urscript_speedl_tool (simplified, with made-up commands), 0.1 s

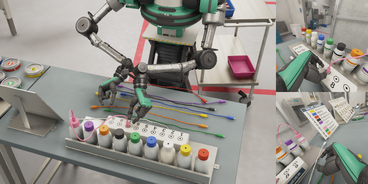R -180 1014 1143, 1 52 -85, -100 -2 -3, 14, tips 15 27 125, 15 67 126, 6 44 74, -10 40 66, -22 39 60. L -56 984 999, -49 77 -41, -63 1 77, 9, tips 15 -29 124, 15 -62 126, 6 -45 63, -10 -43 56, -22 -42 50. Base. Camera 1072, -2 64 77, 100 3 0

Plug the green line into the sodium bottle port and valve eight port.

right: speedl(in_tool([0.002, -0.001, 0.006, 0.06, -0.71, -0.67]), a=5)
right: rq_move(220)
right: set_thumb([0.000, 0.000, 0.000])
right: set_index([0.000, 0.000, 0.000])
right: set_middle([0.000, 0.000, 0.000])
right: set_ring([0.000, 0.000, 0.000])
right: set_little([0.000, 0.000, 0.000])
left: speedl(in_tool([-0.110, -0.127, -0.092, 0.04, -0.70, 0.58]), a=5)
left: rq_move(215)
left: set_thumb([0.000, 0.000, 0.000])
left: set_index([0.000, 0.000, 0.000])
left: set_middle([0.000, -0.010, 0.035])
left: set_ring([0.000, 0.013, 0.014])
left: set_little([-0.001, -0.017, 0.012])
set_base([0.000, 0.000, 0.00])
